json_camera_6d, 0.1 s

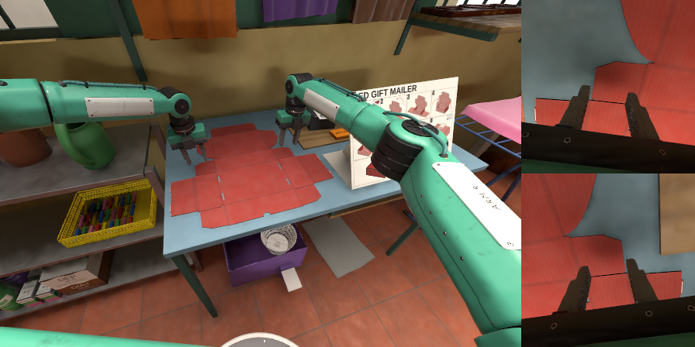R 105 -121 785, -8 73 67, 95 -14 27, 45. L -219 -50 713, 7 69 72, 95 -26 16, 45. Base. Head 4 44. Camera 513, 0 -72 -70
{"right": {"position": [0.105, -0.121, 0.785], "rotation": [-0.292, -0.664, 0.688, 0.953, -0.138, 0.270], "gripper": 0.045}, "left": {"position": [-0.219, -0.050, 0.713], "rotation": [-0.297, -0.671, 0.679, 0.952, -0.264, 0.156], "gripper": 0.045}, "base": [0.000, 0.000, 0.000], "head": [0.072, 0.768]}

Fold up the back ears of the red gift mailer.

{"right": {"position": [0.106, -0.120, 0.787], "rotation": [-0.291, -0.665, 0.688, 0.953, -0.138, 0.270], "gripper": 0.045}, "left": {"position": [-0.220, -0.048, 0.715], "rotation": [-0.297, -0.669, 0.681, 0.951, -0.267, 0.153], "gripper": 0.045}, "base": [0.000, 0.000, 0.000], "head": [0.073, 0.768]}
